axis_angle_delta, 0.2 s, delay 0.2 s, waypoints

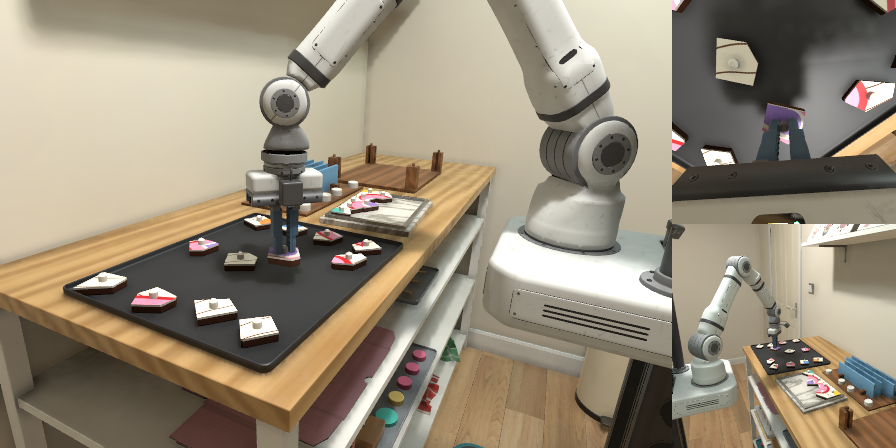R 471 294 946, 0 0 -100, -64 -76 0, 11. Base. Camera 107 847 1200, 42 -85 -31, -89 -45 4

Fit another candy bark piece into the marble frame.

position: 0.0 -8.3 1.3; rotation: 0.01 0.00 1.00 19.8; gripper: 0.0
base: 0.0 0.0 0.0
